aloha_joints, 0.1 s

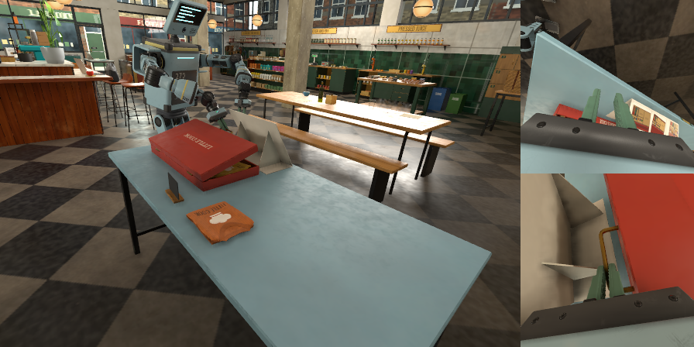R joints 87 42 -102 78 42 -46 90, 649 -321 161, 66 -10 -75, -38 -90 -22, 8. L joints 103 14 -126 72 -60 41 -47, 540 44 151, 7 -34 -94, 100 1 7, 26. Torso joints 512. Base. Camera 1524 -1624 588, -40 82 -41, 89 45 4
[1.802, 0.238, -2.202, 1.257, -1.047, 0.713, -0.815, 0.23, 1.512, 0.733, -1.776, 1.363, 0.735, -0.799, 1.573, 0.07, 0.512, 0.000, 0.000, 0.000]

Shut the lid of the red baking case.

[1.802, 0.238, -2.202, 1.257, -1.047, 0.712, -0.815, 0.23, 1.505, 0.720, -1.778, 1.348, 0.738, -0.802, 1.566, 0.05, 0.512, 0.000, 0.000, 0.001]
